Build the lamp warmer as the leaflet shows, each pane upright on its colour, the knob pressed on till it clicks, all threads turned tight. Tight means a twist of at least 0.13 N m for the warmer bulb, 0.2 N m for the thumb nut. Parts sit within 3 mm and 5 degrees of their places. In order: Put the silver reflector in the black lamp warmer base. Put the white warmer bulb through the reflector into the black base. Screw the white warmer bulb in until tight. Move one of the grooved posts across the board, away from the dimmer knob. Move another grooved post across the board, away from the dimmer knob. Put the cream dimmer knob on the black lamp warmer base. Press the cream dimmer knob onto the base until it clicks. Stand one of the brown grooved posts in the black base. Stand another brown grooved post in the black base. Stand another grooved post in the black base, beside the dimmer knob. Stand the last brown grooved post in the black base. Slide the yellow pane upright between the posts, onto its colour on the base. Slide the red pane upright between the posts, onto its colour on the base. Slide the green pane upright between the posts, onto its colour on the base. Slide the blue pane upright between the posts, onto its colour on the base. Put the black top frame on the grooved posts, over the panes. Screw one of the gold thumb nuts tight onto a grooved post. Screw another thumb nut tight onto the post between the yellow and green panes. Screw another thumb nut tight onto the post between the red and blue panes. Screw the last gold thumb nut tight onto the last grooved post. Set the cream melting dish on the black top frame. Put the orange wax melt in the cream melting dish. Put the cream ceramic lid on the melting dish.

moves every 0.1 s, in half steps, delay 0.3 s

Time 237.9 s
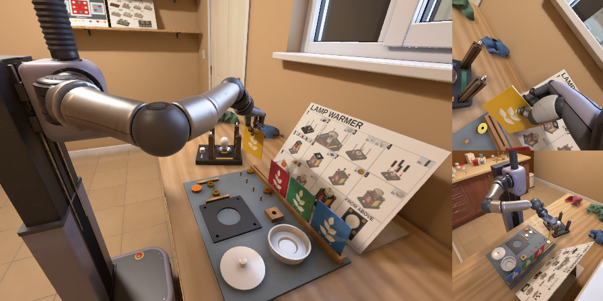C527 R523570423511599510572485568000t513534604i521543605m505543605r492535548e471535334

R424456564502420502500
R434464557502430502500
R447470546502444500500
R460478533500458500500
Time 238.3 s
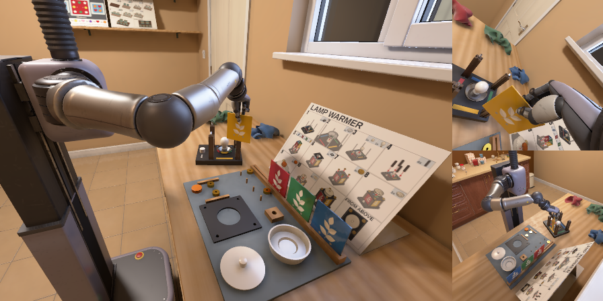C527 R510562433506599513535486593000t513534604i521543605m505543605r492536547e473533339

R473486520500474500500
R485492511500486500500
hold
hold
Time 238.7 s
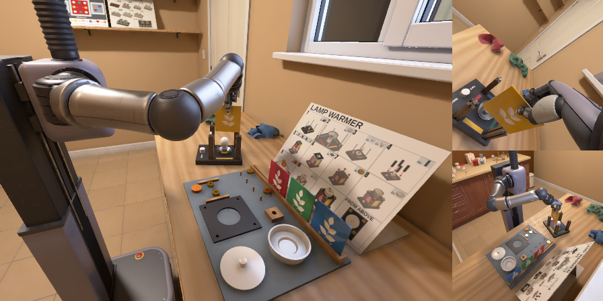C527 R502558440501599515505485599000t513534604i521543605m505543605r492536547e476533344

hold
R496504502500498500500
R494510504500496498500
R494518504500494498500
R494520504500494498500
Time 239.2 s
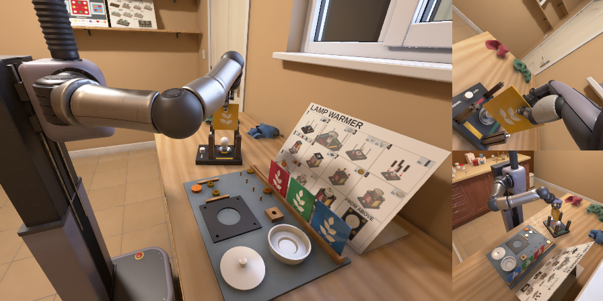C527 R501557441500599515501485599000t513534604i521543605m505543605r492536547e476533345

R496522502e500516502
R496518502
R498512502
R498504502
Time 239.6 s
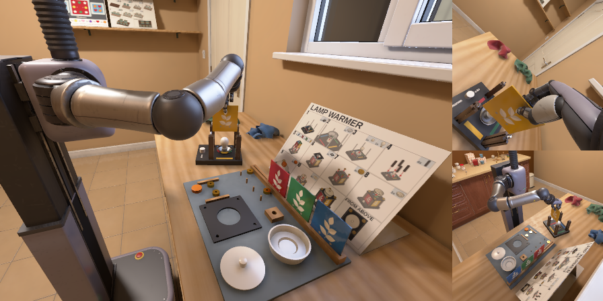C527 R500560441501599515498485599000t513534604i521543605m505543605r492536547e476534345

hold
hold
hold
hold
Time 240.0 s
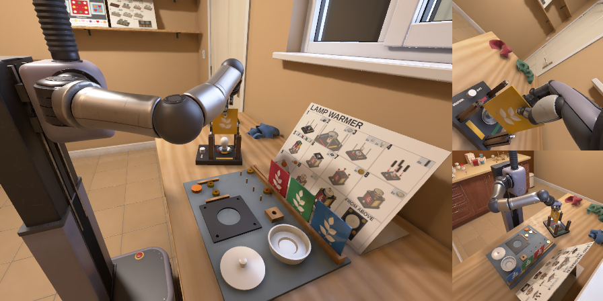C527 R500562441501599515497485599000t513534604i521543605m505543605r492536547e476536345

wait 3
Ri495484491m498483488
R498500500500502500500
R500502498
R500508498
R498512500
R498514502
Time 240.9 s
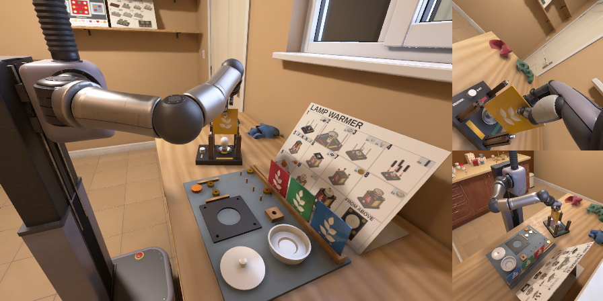C527 R500562441501599515498485599000t513534604i519543605m506542605r492536547e476536344

R496512502
R496508502
hold
hold
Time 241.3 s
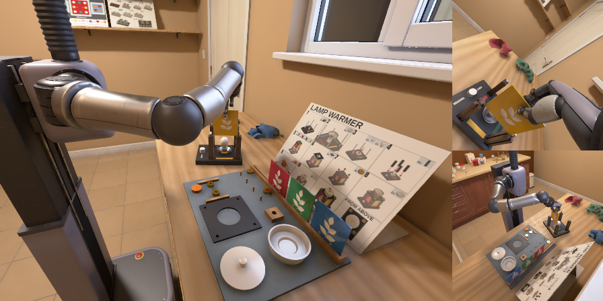C527 R500564441501599515498485599000t513534604i519544605m506542604r492536547e476536344

R500500502
Rt503531482i497484492m498484490
hold
hold
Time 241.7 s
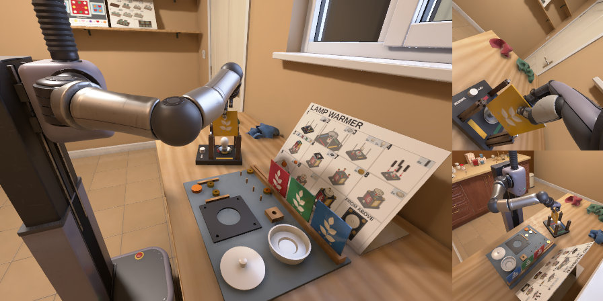C527 R500564441501599515498485599000t513534604i519544605m506542604r492536547e475536344

hold
hold
R502500502
R502496502
R502492502
R500492502
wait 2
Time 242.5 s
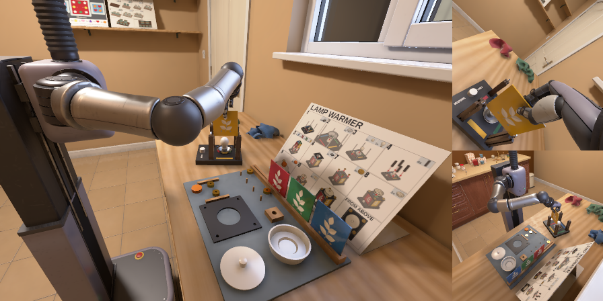C527 R500564441501599515498485599000t513534604i519544605m505542604r492536547e476536344

hold
hold
hold
hold
R498498502498494500500
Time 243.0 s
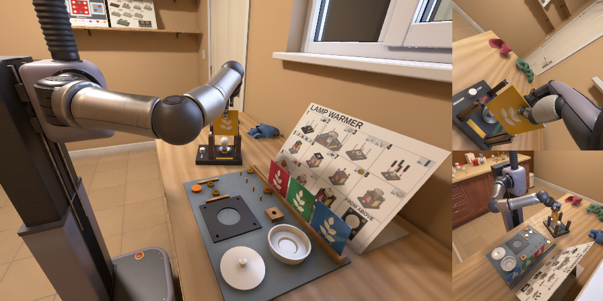C527 R500563441501599515498485599000t513534604i519544605m505542605r492536547e476536344

R498500502494484504500
R498502502494480506500
R498506502494484504500
R498510502
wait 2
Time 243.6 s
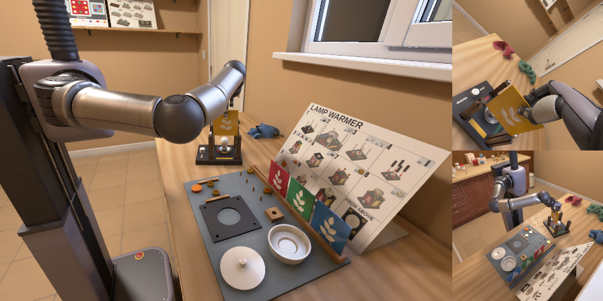C527 R500563441497599513491487599000t513534604i519544605m505542605r492536547e477536347

R500498502
Rt502530483m498484489
hold
hold
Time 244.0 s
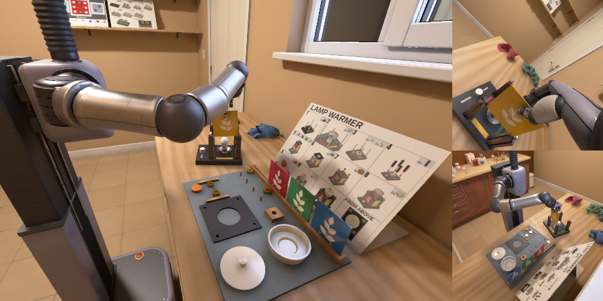C527 R500564441497599512489488599000t513534604i519544605m505542604r492536547e477536347

hold
hold
R498496502
R498492502
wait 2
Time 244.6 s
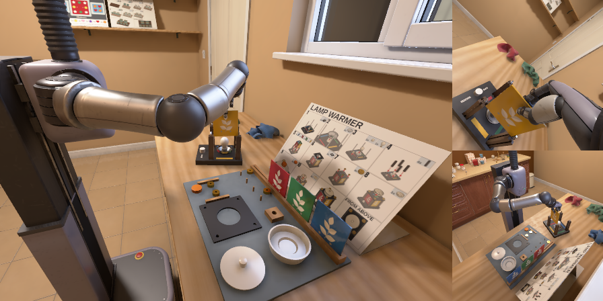C527 R500564441497599512489488599000t513534604i519544605m506542604r492536547e477536347

hold
hold
hold
hold
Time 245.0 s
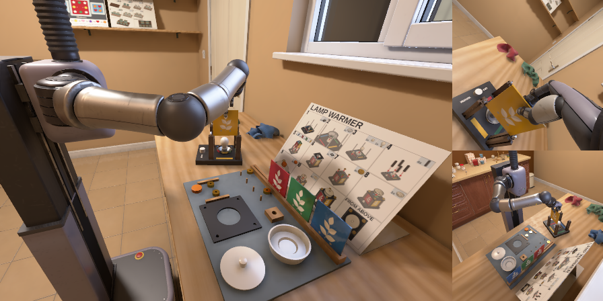C527 R500563441497599512489488599000t513534604i519544605m506542604r492536547e477536347

hold
hold
R496500502500502500500
R496502502
R496506500
R496510500500502500500
R496510500
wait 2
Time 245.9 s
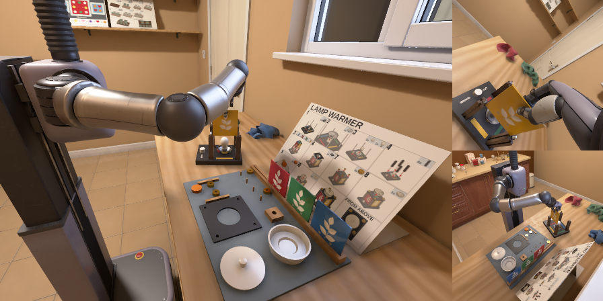C527 R500564441497599512490488599000t513534604i519544605m506542604r492536547e477536347

hold
R498500502
R498510502
R498520502
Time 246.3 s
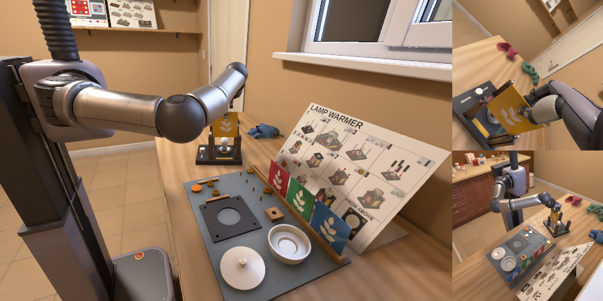C527 R500565441497599512491488599000t513534604i519544605m506542604r492536547e477536347

R498536502500500502500
R500548502
R500566502
R498576502e496534496
R498580502e496536498
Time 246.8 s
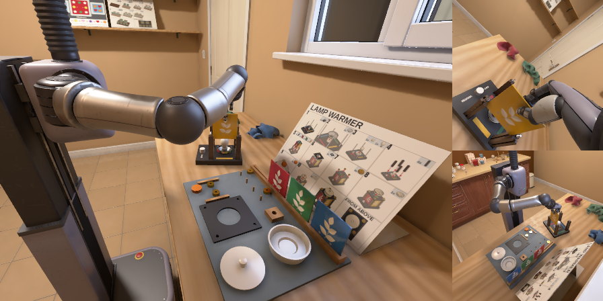C527 R500569441496599512491488599000t513534604i519544605m506542604r492536547e476538346

R496574502e496536500
R498564502
R496552502
R498536502
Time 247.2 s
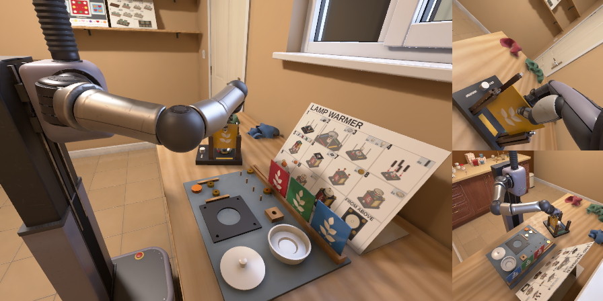C527 R500580441496599512491487599000t513534604i519544605m506542604r492536547e476543346

R498522502
R498512502
hold
hold
